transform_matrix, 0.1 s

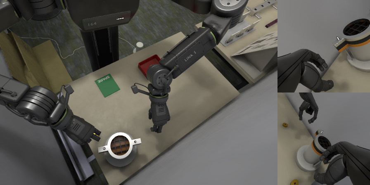R 507 -189 170, 1 7 -100, 80 60 5, 31, tips 13 18 104, 20 61 105, 6 61 106, -8 34 55, -18 32 50. L 550 34 140, 4 -6 -100, -99 13 -5, 31, tips 13 -18 105, 20 -61 105, 6 -61 105, -8 -34 55, -17 -33 50. Base. Camera 640 -125 722, -35 24 -90, 38 92 10
right matrix: -0.603 0.798 0.006 0.507 0.796 0.601 0.070 -0.189 0.053 0.047 -0.998 0.170; gripper: 0.031; thumb: 0.013 0.018 0.104; index: 0.020 0.061 0.105; middle: 0.006 0.061 0.106; ring: -0.008 0.034 0.055; little: -0.018 0.032 0.050
left matrix: -0.129 -0.991 0.044 0.550 -0.990 0.126 -0.064 0.034 0.058 -0.052 -0.997 0.140; gripper: 0.031; thumb: 0.013 -0.018 0.105; index: 0.020 -0.061 0.105; middle: 0.006 -0.061 0.105; ring: -0.008 -0.034 0.055; little: -0.017 -0.033 0.050
base: 0.000 0.000 0.000

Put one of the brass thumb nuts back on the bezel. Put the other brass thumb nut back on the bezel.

right matrix: -0.830 0.558 -0.011 0.492 0.558 0.829 0.035 -0.192 0.029 0.023 -0.999 0.115; ring: -0.009 0.034 0.054; little: -0.018 0.032 0.049
left matrix: 0.002 -1.000 0.031 0.522 -0.999 -0.003 -0.033 0.082 0.033 -0.031 -0.999 0.102; middle: 0.005 -0.061 0.105
